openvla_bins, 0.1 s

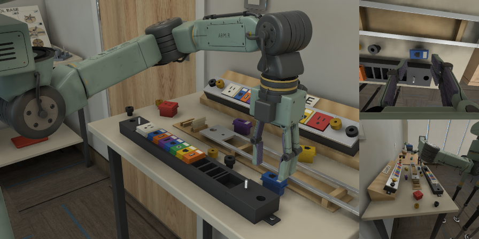R 177 81 713, 3 92 40, 68 28 -68, 54. Base. Camera 438, -2 -92 -40

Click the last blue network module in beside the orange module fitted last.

128 133 130 128 128 128 114 128 128 128
